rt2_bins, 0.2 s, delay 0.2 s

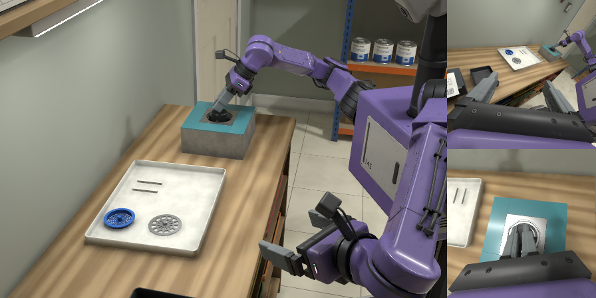R 434 -444 125, 57 -11 -81, -17 -99 1, 10. L 497 349 273, 31 -88 -37, -92 -38 13, 94. Base. Camera 749 937 793, -20 -84 -50, -97 23 0

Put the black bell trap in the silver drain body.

0 128 128 113 128 128 128 255 128 128 128 128 128 128 0 128 128 128
